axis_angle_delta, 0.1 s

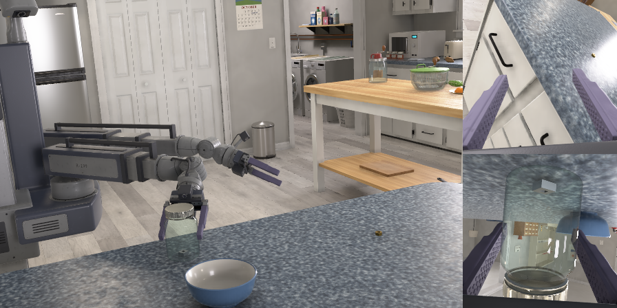R 227 -723 972, -45 -80 -41, 87 -49 0, 80. L 619 -460 983, 63 -69 -36, -41 -69 60, 80. Camera -114 -1927 1451, 36 90 -23, 92 -39 -7

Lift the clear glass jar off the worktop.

right position: 0.0 0.0 -0.1; rotation: 0.91 0.41 0.05 0.2; gripper: 4.1
left position: 0.0 0.0 0.0
